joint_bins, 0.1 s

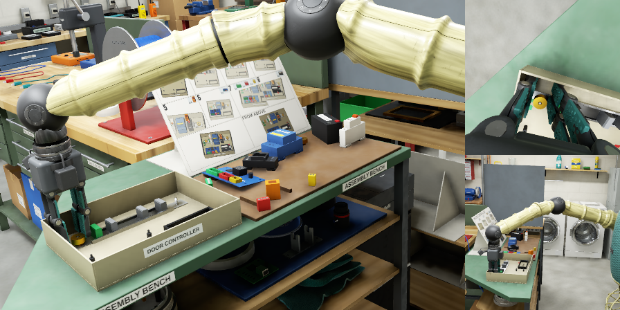R joints 109 -10 53 49 -48 -75 -130, 892 230 34, -1 0 -100, -4 -100 0, 29. Torso joints 541. Camera -14 570 487, 72 -59 -35, -66 -75 -10

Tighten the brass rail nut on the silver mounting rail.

131 130 128 136 128 131 132 66 128
